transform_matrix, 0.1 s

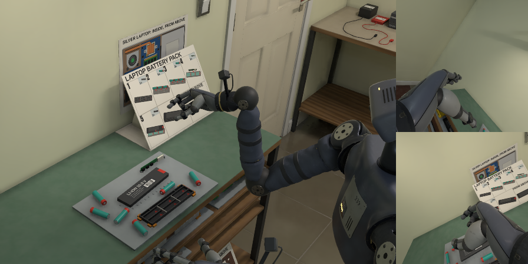R 592 -333 333, 82 33 -46, 37 -93 1, 35, tips 15 12 125, 16 80 125, 6 44 74, -10 40 66, -21 39 60. L 550 205 315, 59 -79 -17, -80 -55 -23, 96, tips 15 12 123, 21 -106 124, 4 -106 125, -13 -107 122, -28 -104 102. Camera 554 959 1113, -2 -83 -55, -100 -1 7
right matrix: 0.428 0.372 0.824 0.592 0.180 -0.928 0.325 -0.333 0.886 0.009 -0.464 0.333; gripper: 0.035; thumb: 0.015 0.012 0.125; index: 0.016 0.080 0.125; middle: 0.006 0.044 0.074; ring: -0.010 0.040 0.066; little: -0.021 0.039 0.060
left matrix: -0.085 -0.802 0.592 0.550 -0.268 -0.554 -0.788 0.205 0.960 -0.225 -0.168 0.315; gripper: 0.096; thumb: 0.015 0.012 0.123; index: 0.021 -0.106 0.124; middle: 0.004 -0.106 0.125; ring: -0.013 -0.107 0.122; little: -0.028 -0.104 0.102

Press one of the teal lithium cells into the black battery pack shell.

right matrix: 0.470 0.483 0.739 0.616 0.265 -0.876 0.403 -0.312 0.842 0.007 -0.539 0.290; gripper: 0.021; thumb: 0.015 0.022 0.125; index: 0.015 0.068 0.125; middle: 0.006 0.043 0.075; little: -0.021 0.039 0.059
